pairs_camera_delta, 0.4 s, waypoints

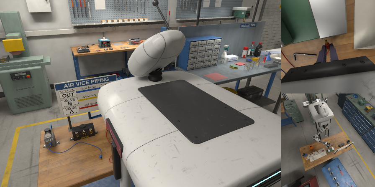R -51 223 1374, -3 86 51, 91 -20 37, 12. Base. Camera 880, 0 -89 -46

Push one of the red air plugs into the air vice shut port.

position x=+1 y=+5 z=+5 rotation rx=+0.2 ry=+0.0 rz=+0.0 grip=-12 | base forward=+0 left=+0 turn_left=+0.0
